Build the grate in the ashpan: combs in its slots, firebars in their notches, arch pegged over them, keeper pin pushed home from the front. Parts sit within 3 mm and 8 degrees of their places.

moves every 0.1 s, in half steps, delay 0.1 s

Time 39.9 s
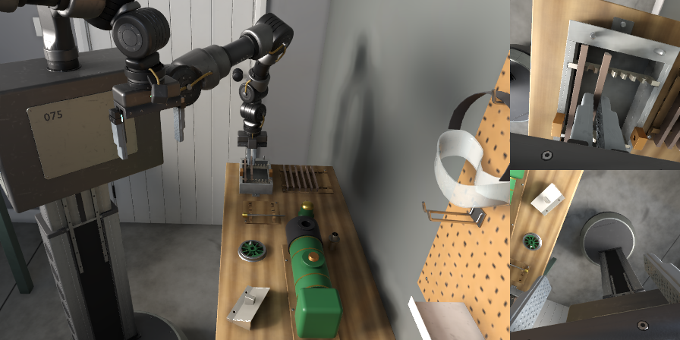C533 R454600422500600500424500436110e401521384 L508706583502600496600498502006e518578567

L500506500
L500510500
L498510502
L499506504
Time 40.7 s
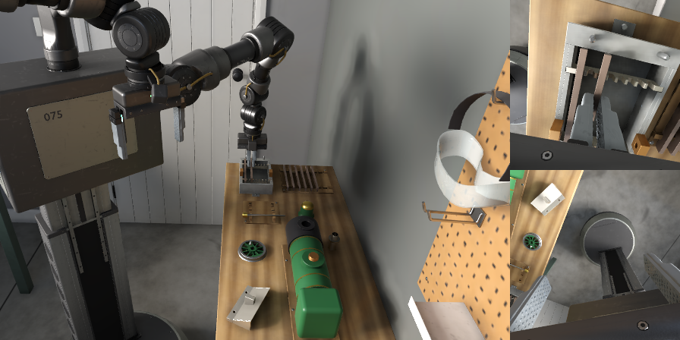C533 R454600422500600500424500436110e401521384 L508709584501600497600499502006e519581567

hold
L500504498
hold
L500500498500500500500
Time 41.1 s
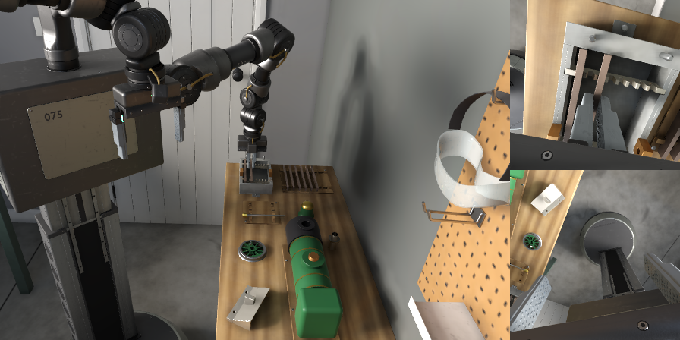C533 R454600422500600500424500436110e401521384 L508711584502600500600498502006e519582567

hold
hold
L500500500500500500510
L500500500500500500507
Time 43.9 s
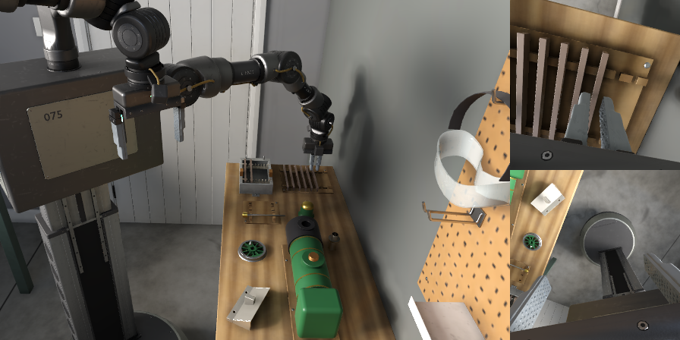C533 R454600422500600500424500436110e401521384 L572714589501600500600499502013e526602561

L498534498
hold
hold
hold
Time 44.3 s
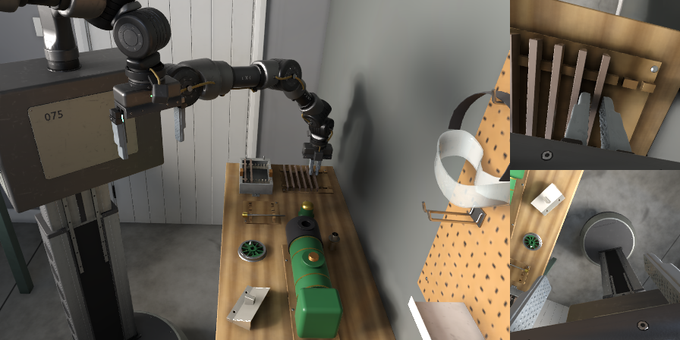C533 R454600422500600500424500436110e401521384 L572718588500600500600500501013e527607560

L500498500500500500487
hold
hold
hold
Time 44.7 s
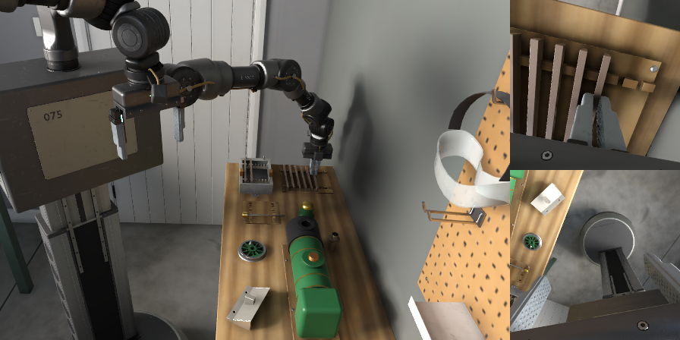C533 R454600422500600500424500436110e401521384 L572718588500600500600500502006e527607560

L500486500
L500458500
L492426500
L477406497
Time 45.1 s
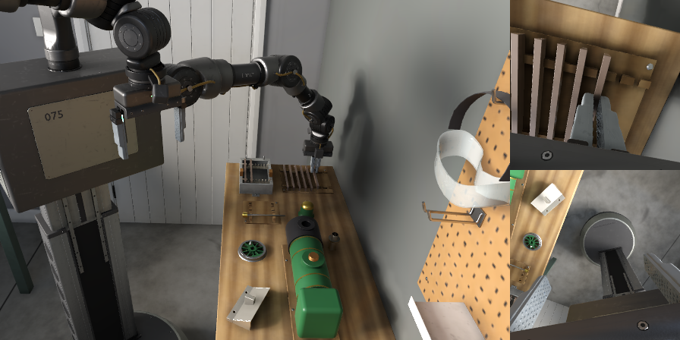C533 R454600422500600500424500436110e401521384 L572711589500600500600500501006e526599561

L450416495
L417448494496498501500
L392480491
L383496491
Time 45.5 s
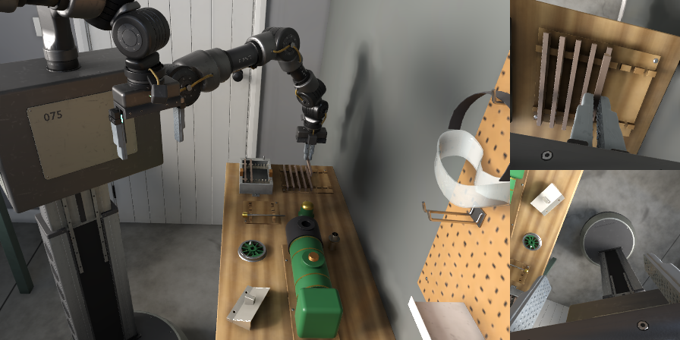C533 R454600421500600500424500436110e401521384 L558700587500600499600500502006e522581564

L383498491496500501500
L383500489
L383498489496500501500
L383498491496500501500
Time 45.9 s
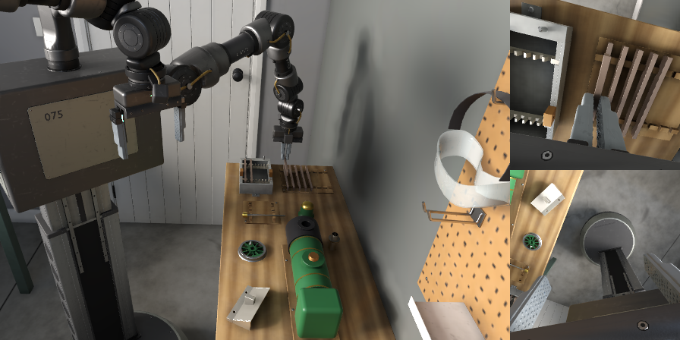C533 R454600422500600500424500436110e401521384 L535700585500600498600500502006e517572566

L390500491
L400504491496500501500
L427516494
L458534497
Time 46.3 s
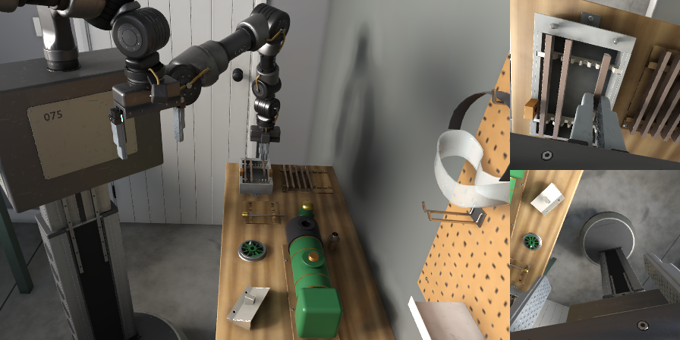C533 R454600422500600500424500436110e401521384 L516701584500600496600500502006e514571568

L485538497
hold
hold
L500498500
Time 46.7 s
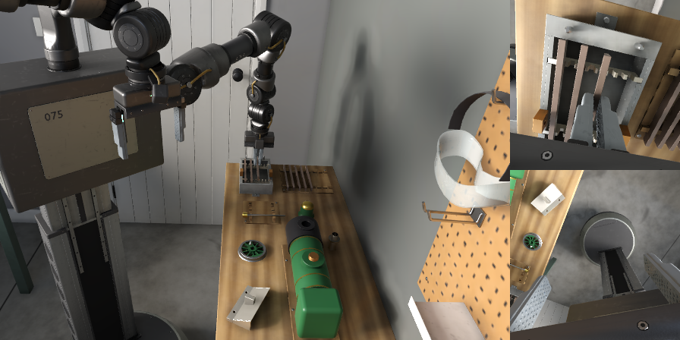C533 R454600422500600500424500436110e401521384 L514707584500600495600501502006e516576568

hold
hold
hold
L500506500
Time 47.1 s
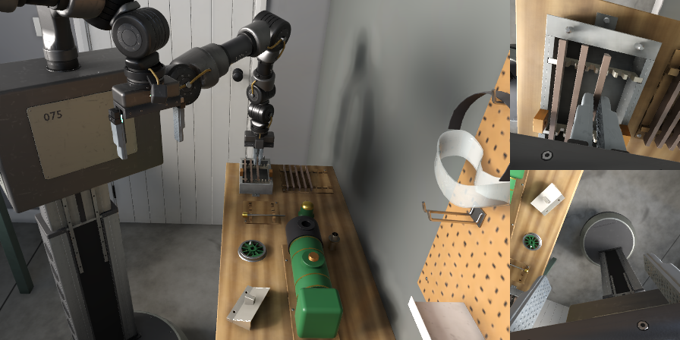C533 R454600422500600500424500436110e401521384 L514706584500600495600500502006e516576568

L500510502
L499510504500500498500
L500506508
L499504506504500499500
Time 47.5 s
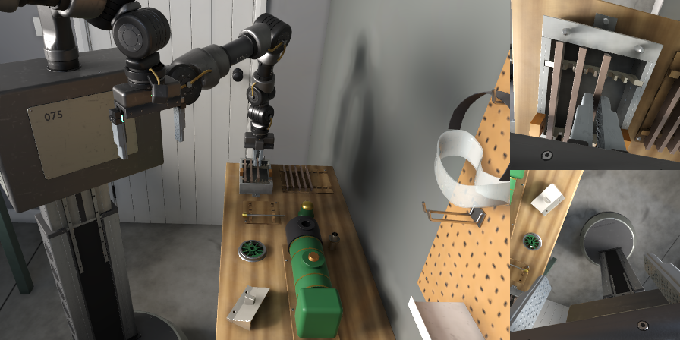C533 R454600422500600500424500436110e401521384 L514708585500600495600500502006e517578568

L500506502506500501500
L500510500506500501500
L500512498504500501500
L500510498
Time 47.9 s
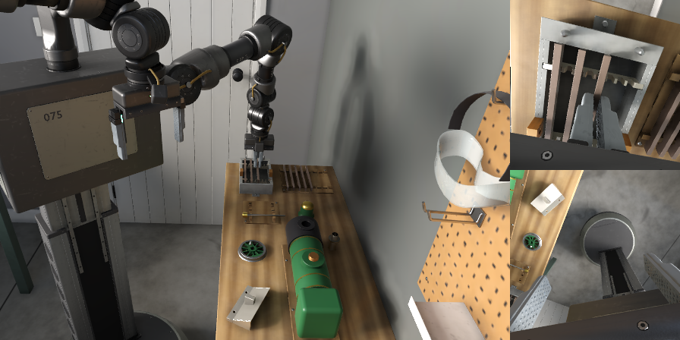C533 R454600421500600500424500436110e401521384 L514710584500600499600500502006e517580568

L500504498502500500500
hold
hold
hold
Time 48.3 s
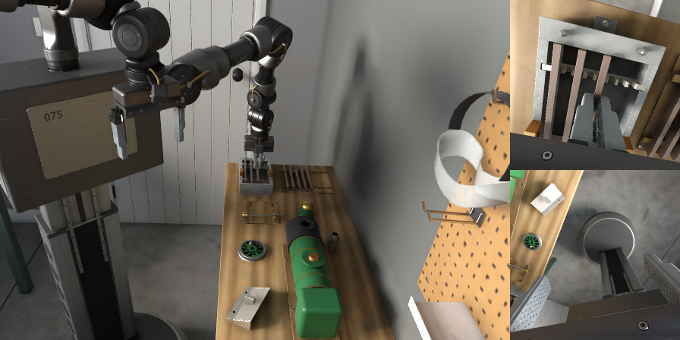C533 R454600422500600500424500436110e401521384 L514711584500600500600500502006e518580568

L500500500500500500510
L500500500500500500507
hold
hold
L506488501
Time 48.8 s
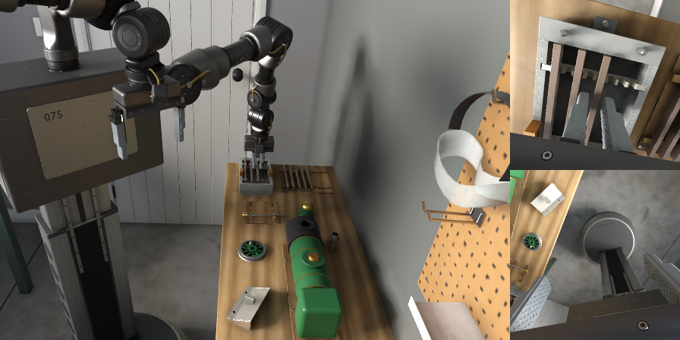C533 R454600422500600500424500436110e401521384 L514711584500600500600500502013e518580568

L517468502
L546462504
L581476507
L610494507
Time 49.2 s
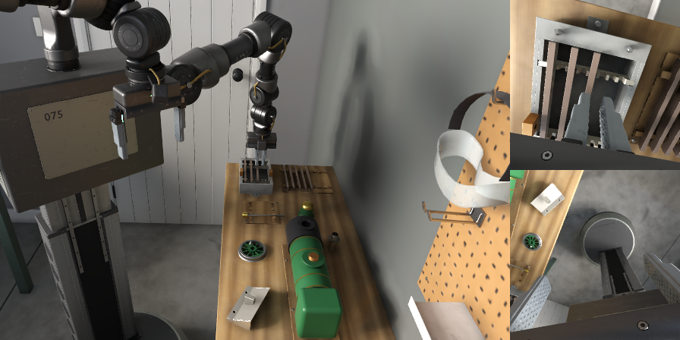C533 R454600422500600500424500436110e401521384 L520706585500600500600500502013e516575567

L621502508
L623504510
L621504510
L619502511
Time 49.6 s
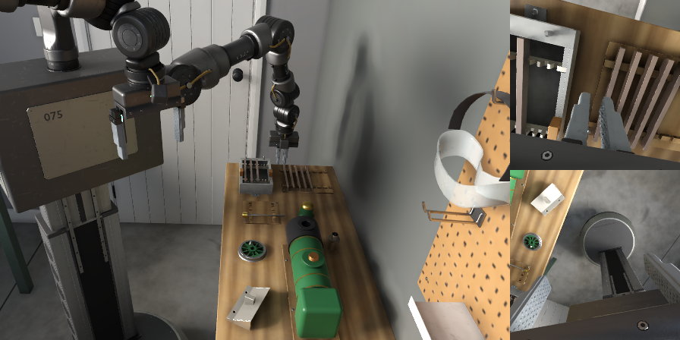C533 R454600422500600500424500436110e401521384 L543706587500600500600500502013e520581566

L616504507
L595516506
L562538503
L529542502
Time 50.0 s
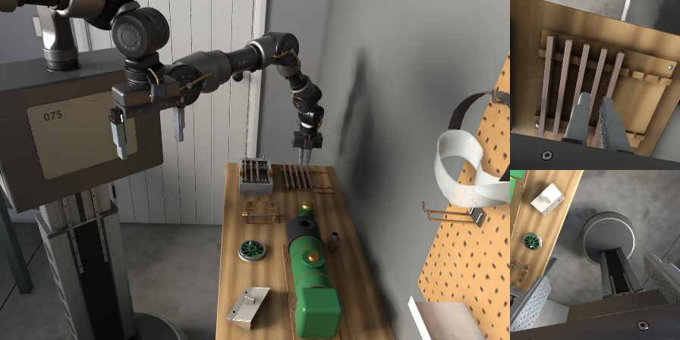C533 R454600422500600500424500436110e401521384 L564708588500600499600500502013e524593563

L509526502
hold
hold
hold
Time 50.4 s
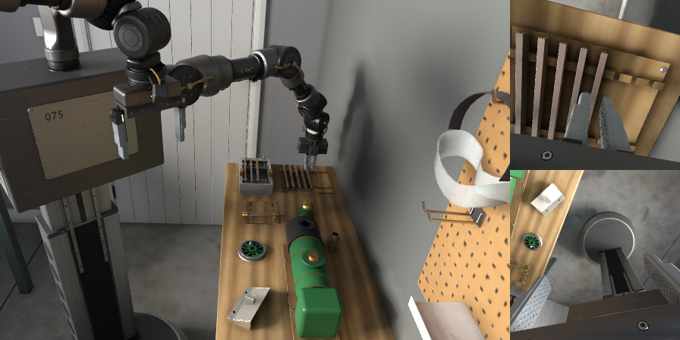C533 R454600422500600500424500436110e401521384 L566713589500600500600500502013e525597562

hold
hold
L500512500
L500522498
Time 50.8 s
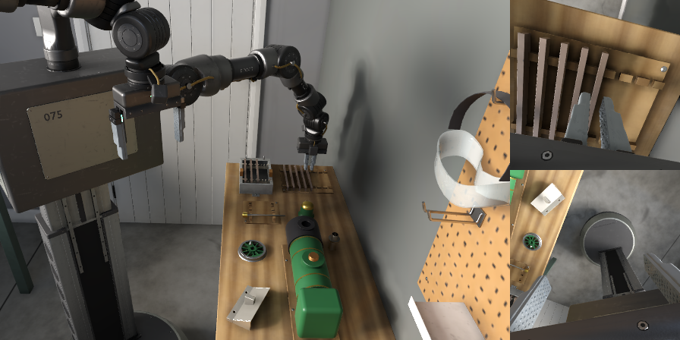C533 R454600422500600500424500436110e401521384 L566713589500600500600500502013e525597562

L498528498
L500524498
L500516500
hold
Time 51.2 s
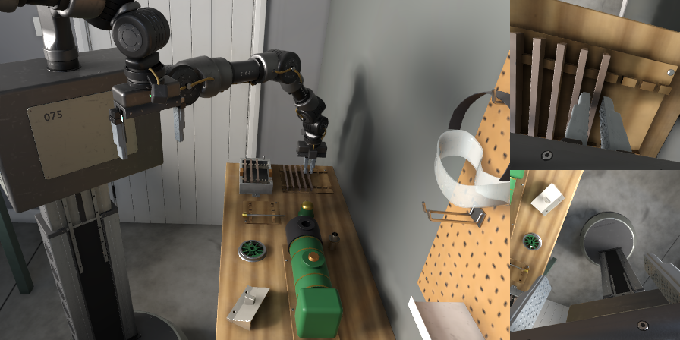C533 R454600422500600500424500436110e401521384 L566718588500600500600500502013e526602561

hold
hold
L498498498500502500487
hold
